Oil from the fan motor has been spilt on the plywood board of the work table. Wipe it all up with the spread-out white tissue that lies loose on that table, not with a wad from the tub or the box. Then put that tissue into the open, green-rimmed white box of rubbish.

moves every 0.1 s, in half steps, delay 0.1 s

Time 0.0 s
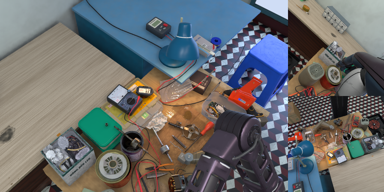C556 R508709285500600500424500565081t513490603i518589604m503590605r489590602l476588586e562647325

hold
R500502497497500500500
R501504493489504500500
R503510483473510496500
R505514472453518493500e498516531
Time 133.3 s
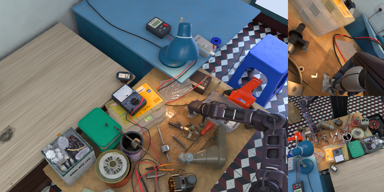C556 R573804427506599513430495571000t508538605i515542605m501543606r490539602l477540592e631726369

R503498503
hold
R501500501
R501500501
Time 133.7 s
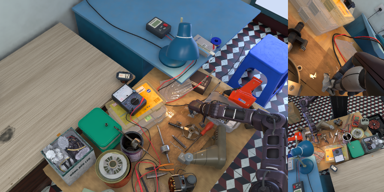C556 R574804428506599513430495571000t508538605i515542605m501543606r490539602l477540592e631726369

R503500503
hold
R501498501
R500498503
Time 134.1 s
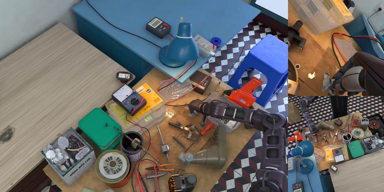C556 R574804429506599513430495571000t508538605i515542605m501543606r490539602l477540592e630726369

R497500503
R496500501
R494498500
R494498500
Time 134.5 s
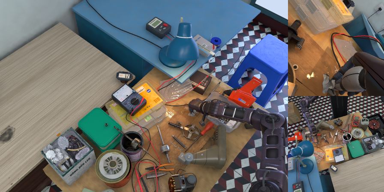C556 R574804430506599513430495571000t508538605i515542605m501543606r490539602l477540592e630726369

R494500500
R494500500
R493498501
R493498501
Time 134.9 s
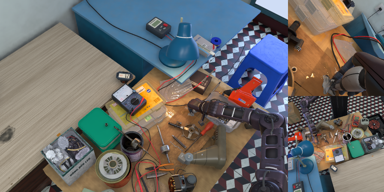C556 R573804430506599513430495571000t508538605i515542605m501543606r490539602l477540592e629726369

R494498500
R494498500
R490498499
R486500500
